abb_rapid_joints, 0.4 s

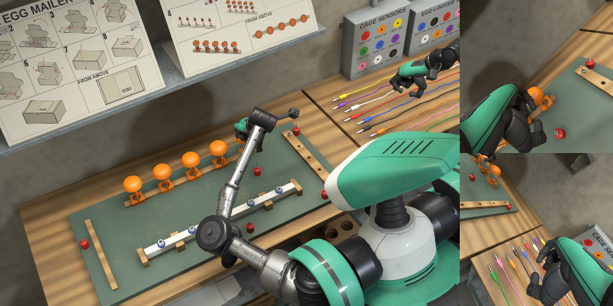R joints 119 92 -72 104 103 -80 -8, 496 -420 182, 1 1 -100, 93 38 1, 10, tips 17 30 106, 18 65 108, 6 44 74, -10 40 66, -21 39 60. L joints 96 25 -56 94 49 -94 42, 634 50 126, 2 4 -100, -98 19 -1, 10, tips 17 -29 106, 18 -65 108, 6 -44 74, -10 -40 66, -22 -39 59. Torso joints 110. Base. Camera -400 635 1306, 63 -31 -71, -51 -86 -9
T_ROB_R: MoveAbsJ [119.2,92.1,-72.3,103.9,102.7,-80.4,-7.7], vmax, fine, tool0;
T_ROB_R: g_MoveTo 9.5;
T_ROB_R: Set_thumb [17.2,29.6,106.0];
T_ROB_R: Set_index [17.7,64.6,107.5];
T_ROB_R: Set_middle [6.5,43.6,73.7];
T_ROB_R: Set_ring [-9.7,40.3,66.0];
T_ROB_R: Set_little [-20.9,38.8,59.8];
T_ROB_L: MoveAbsJ [96.3,24.7,-55.9,93.6,49.4,-94.4,41.8], vmax, fine, tool0;
T_ROB_L: g_MoveTo 10.5;
T_ROB_L: Set_thumb [17.3,-28.8,106.5];
T_ROB_L: Set_index [17.7,-64.9,107.9];
T_ROB_L: Set_middle [6.1,-43.7,73.7];
T_ROB_L: Set_ring [-10.0,-39.9,66.2];
T_ROB_L: Set_little [-21.6,-38.7,59.2];
Set_torso [110.1];
Set_base [0.0,0.0,0.0];

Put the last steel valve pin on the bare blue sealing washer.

T_ROB_R: MoveAbsJ [119.2,92.1,-72.3,103.9,102.8,-80.4,-7.7], vmax, fine, tool0;
T_ROB_R: g_MoveTo 9.7;
T_ROB_R: Set_thumb [17.2,29.5,106.1];
T_ROB_R: Set_index [18.2,63.8,107.5];
T_ROB_R: Set_middle [6.5,43.7,73.5];
T_ROB_R: Set_ring [-9.7,40.2,65.2];
T_ROB_R: Set_little [-20.7,38.7,59.8];
T_ROB_L: MoveAbsJ [102.3,6.3,-58.8,71.2,45.5,-90.2,40.8], vmax, fine, tool0;
T_ROB_L: g_MoveTo 10.8;
T_ROB_L: Set_thumb [17.3,-28.2,106.5];
T_ROB_L: Set_index [17.7,-64.8,107.9];
T_ROB_L: Set_middle [6.1,-43.8,73.9];
T_ROB_L: Set_ring [-10.1,-40.6,65.5];
T_ROB_L: Set_little [-21.4,-38.8,59.2];
